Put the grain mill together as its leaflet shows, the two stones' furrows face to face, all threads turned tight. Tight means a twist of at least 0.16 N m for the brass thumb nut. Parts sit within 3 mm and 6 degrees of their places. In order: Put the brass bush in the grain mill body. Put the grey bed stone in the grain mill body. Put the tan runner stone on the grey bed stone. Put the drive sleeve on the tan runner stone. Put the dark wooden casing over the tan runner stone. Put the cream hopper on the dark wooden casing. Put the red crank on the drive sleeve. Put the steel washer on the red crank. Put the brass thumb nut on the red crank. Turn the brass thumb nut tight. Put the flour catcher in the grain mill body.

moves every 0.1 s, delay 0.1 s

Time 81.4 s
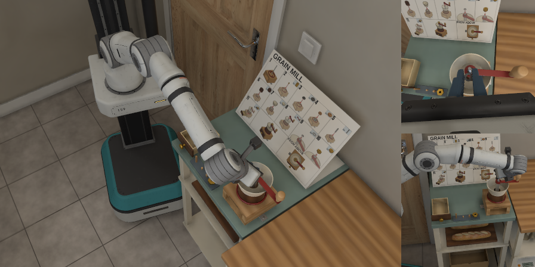C555 R542746395545578544569501428014e469684447

R501501500
hold
hold
R501500501
R502501503
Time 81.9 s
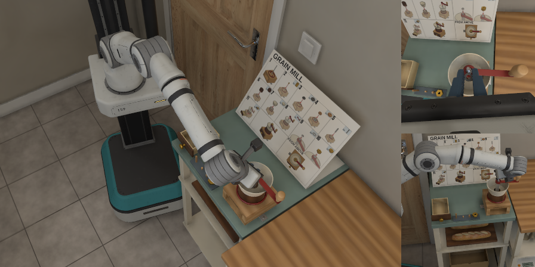C555 R543746395545578544569500428014e469684447

R504501504
R504501504
R504501504
R504501504
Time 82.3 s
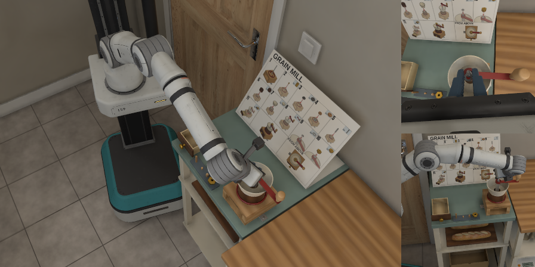C555 R544747397545578544569500428014e470684448

R504502504
R504502504
R503501504
R502502503
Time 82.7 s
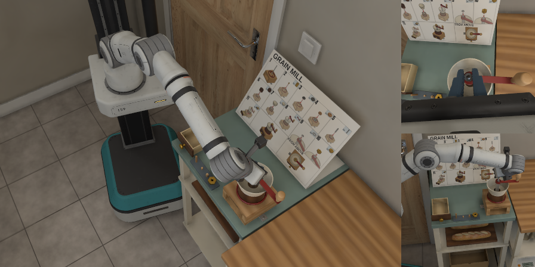C555 R546748398545578544569501428014e471683449

R501504501
R500506500
R500506500
R500505500
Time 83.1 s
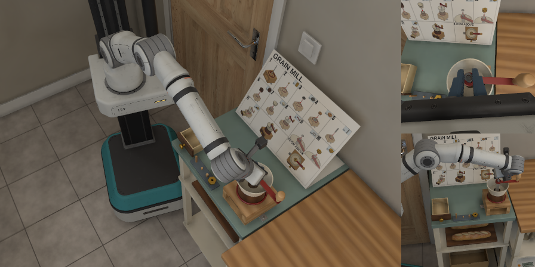C555 R546750398545578544569500428014e471684449

R500505500
R500505500
R500505501
R499505501
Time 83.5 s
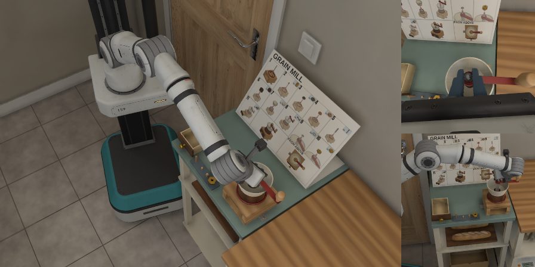C555 R546752398545578544569500428014e471684448

R499505500
R500505500
R500505500
hold
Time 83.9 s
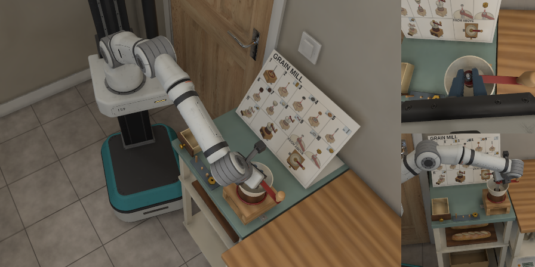C555 R546754398545578544569500428014e471685448

R500502500
hold
hold
hold
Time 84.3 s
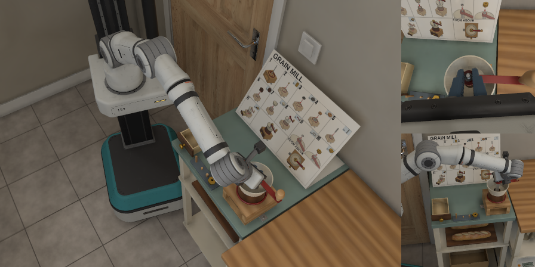C555 R546755399545578544569501428014e471685448

R500501500500500500525
hold
hold
hold
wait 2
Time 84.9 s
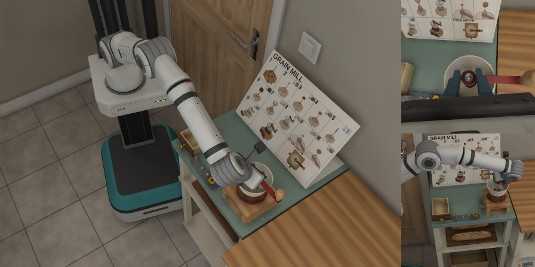C555 R546755398545578544569501428037e471685448

R500499500
R500493500
R500486501
R496477503498495501500
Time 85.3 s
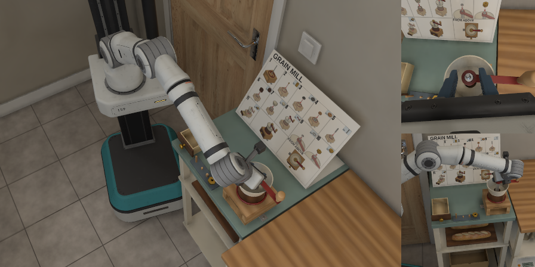C555 R546753398545578544569501428039e471684448

R490472505495488503500
R482483508492479506500
R476500512489472508500
R473509513487468508500
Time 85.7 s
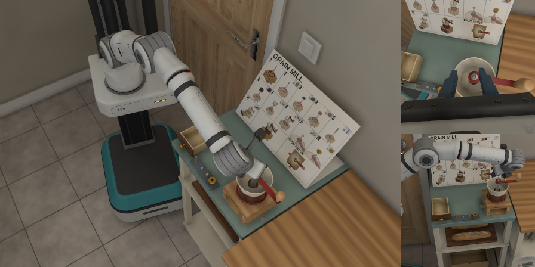C555 R540745401530584545583499445039e472682451

R471510514485466506500
R471511513484466504500
R472511513484467503500
R473512512484467501500
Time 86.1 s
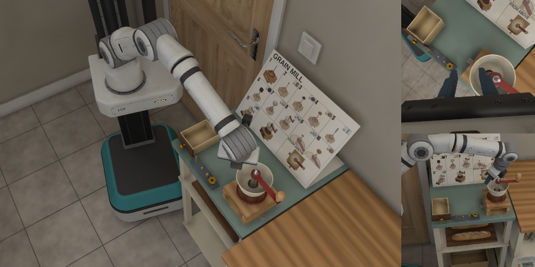C555 R529750407504595532600499491039e471672461

R473514512484467499500
R474523512485468497500
R476535511486470495500
R482546508490477496500
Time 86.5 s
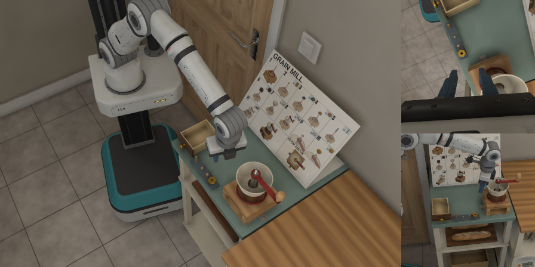C555 R517759412497600509592499539039e465661471

R488551506493485497500
R495552503497493498500
R498547502499498499500
R499535500
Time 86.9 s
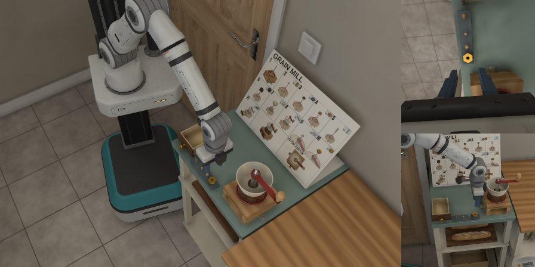C555 R513780414500600501583500556039e468665468

R500522500
R500510500
hold
hold
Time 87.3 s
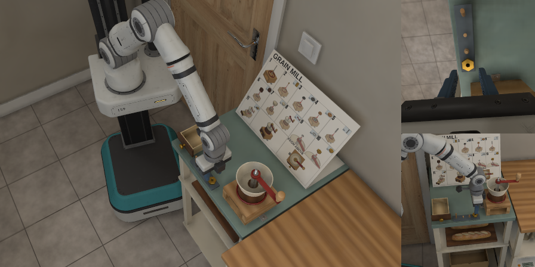C555 R513789414500600500583500556039e470667466

hold
hold
R500503501
R499508501
R499513501
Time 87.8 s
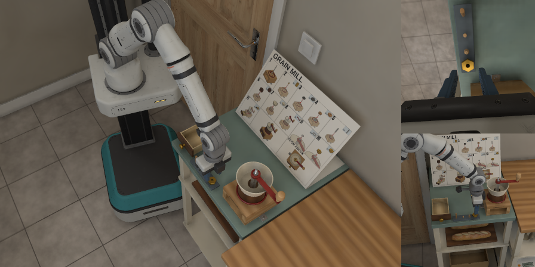C555 R513791414500600500583500556039e470668465

R499516500500501500500
R500517501
R500516501
R500512500
